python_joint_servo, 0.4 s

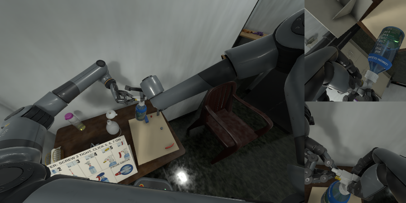R joints 114 36 -116 116 49 -47 132, 528 106 371, 1 25 -97, 100 2 2, 12, tips 17 32 124, 25 60 125, 6 61 124, -13 54 121. L joints 43 57 -36 81 133 -101 158, 526 165 363, 3 -99 -16, 85 -6 53, 0, tips 17 -41 123, 24 -52 125, 6 -50 124, -13 -41 61. Torso joints 821. Base. Head 6 49. Camera 129 8 803, 66 7 -75, 10 -100 0
right.servo_j([1.990, 0.632, -2.028, 2.033, 0.851, -0.826, 2.301])
right.gripper.move(0.012)
right.move_thumb(0.017, 0.032, 0.124)
right.move_index(0.025, 0.060, 0.125)
right.move_middle(0.006, 0.061, 0.124)
right.move_ring(-0.013, 0.054, 0.121)
left.servo_j([0.752, 0.995, -0.627, 1.420, 2.313, -1.765, 2.766])
left.gripper.move(0.000)
left.move_thumb(0.017, -0.041, 0.123)
left.move_index(0.024, -0.052, 0.125)
left.move_middle(0.006, -0.050, 0.124)
left.move_ring(-0.013, -0.041, 0.061)
torso.move(0.821)
base.move(0.000, 0.000, 0.000)
head.move(0.100, 0.849)

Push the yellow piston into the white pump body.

right.servo_j([1.991, 0.632, -2.027, 2.034, 0.852, -0.827, 2.302])
right.gripper.move(0.000)
right.move_thumb(0.019, 0.052, 0.117)
right.move_index(0.024, 0.047, 0.120)
right.move_middle(0.006, 0.053, 0.121)
right.move_ring(-0.013, 0.053, 0.120)
left.servo_j([0.745, 1.010, -0.620, 1.416, 2.319, -1.778, 2.756])
left.move_thumb(0.017, -0.044, 0.122)
left.move_index(0.024, -0.049, 0.124)
left.move_middle(0.006, -0.047, 0.123)
left.move_ring(-0.013, -0.041, 0.062)
head.move(0.101, 0.848)
